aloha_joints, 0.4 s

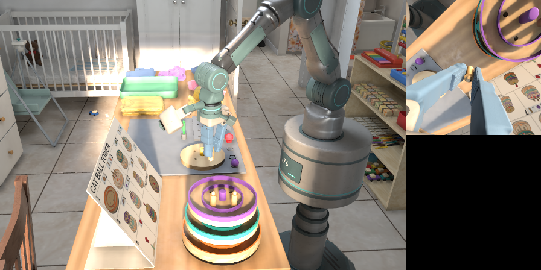R joints -13 26 99 -1 54 83, 564 118 204, 0 -1 -100, 94 35 0, 16. Torso joints 170. Base. Camera 977 1077 823, -33 -82 -47, -93 37 1
[-0.222, 0.461, 1.735, -0.012, 0.941, 1.445, 0.18, 0.170, 0.000, 0.000, 0.000]

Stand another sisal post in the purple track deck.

[-0.359, 0.601, 1.479, -0.006, 1.055, 1.577, 0.13, 0.170, 0.000, 0.000, 0.000]
